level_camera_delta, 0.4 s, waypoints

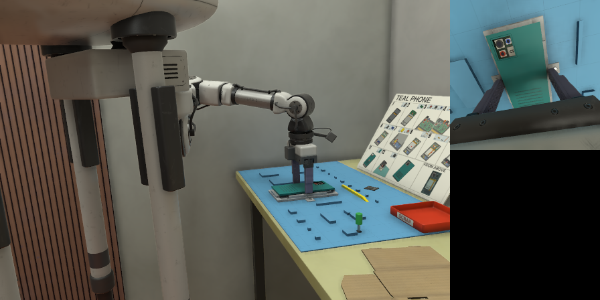R 204 315 979, 1 100 0, 17 0 -99, 83. Base. Camera 346, -1 20 98, 100 6 0

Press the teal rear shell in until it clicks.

R500495500500500501472
